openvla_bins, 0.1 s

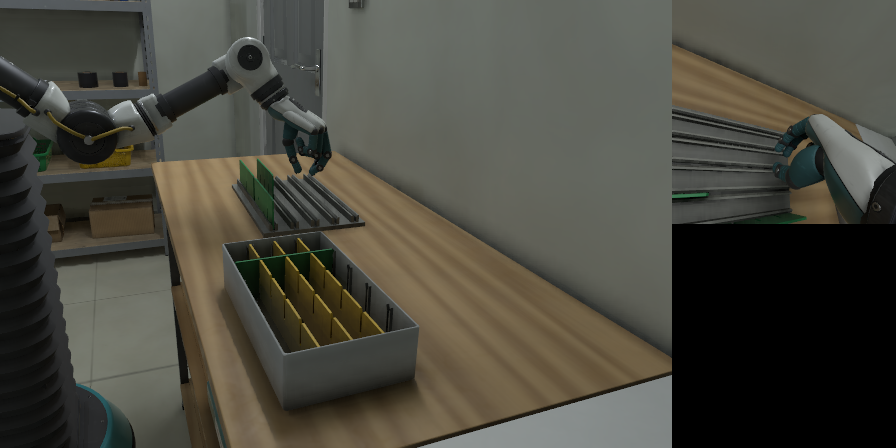R -59 -110 1051, -3 93 36, 100 4 -3, 14, tips 15 32 124, 24 61 126, 6 61 125, -10 40 66, -21 39 59. Base. Camera 375, 2 -93 -35

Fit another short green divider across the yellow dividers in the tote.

127 128 127 128 128 128 36 128 128 128 128 128 128 128 128 128 128 128 128 128 128 128 122 123 135
